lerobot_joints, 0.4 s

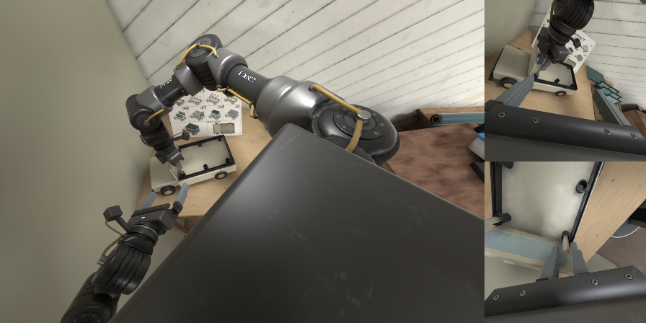R joints 87 19 -112 86 -67 -2 70, 542 -174 180, 0 -1 -100, -100 4 0, 21. L joints 21 19 -58 134 -21 -57 -113, 386 -68 317, 52 -77 -38, -68 -64 36, 110. Torso joints 927. Base. Head -52 57. Camera 94 -55 789, 33 -42 -84, -79 -62 0
{"right_j1.pos": 86.7, "right_j2.pos": 19.3, "right_j3.pos": -112.4, "right_j4.pos": 86.3, "right_j5.pos": -66.8, "right_j6.pos": -1.8, "right_j7.pos": 69.7, "right_grip.pos": 19, "left_j1.pos": 21.4, "left_j2.pos": 19.2, "left_j3.pos": -57.7, "left_j4.pos": 134.0, "left_j5.pos": -20.9, "left_j6.pos": -57.4, "left_j7.pos": -113.2, "left_grip.pos": 100, "t1.pos": 926.9, "forward.pos": 0.0, "left.pos": 0.0, "turn_left.pos": 0.0, "pan.pos": -52.0, "tilt.pos": 57.4}

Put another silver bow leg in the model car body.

{"right_j1.pos": 96.4, "right_j2.pos": 21.9, "right_j3.pos": -112.7, "right_j4.pos": 95.6, "right_j5.pos": -69.9, "right_j6.pos": 4.1, "right_j7.pos": 74.6, "right_grip.pos": 19, "left_j1.pos": 23.2, "left_j2.pos": 19.3, "left_j3.pos": -58.3, "left_j4.pos": 134.5, "left_j5.pos": -22.2, "left_j6.pos": -58.3, "left_j7.pos": -110.4, "left_grip.pos": 100, "t1.pos": 921.0, "forward.pos": 0.0, "left.pos": 0.0, "turn_left.pos": 0.0, "pan.pos": -51.9, "tilt.pos": 57.4}
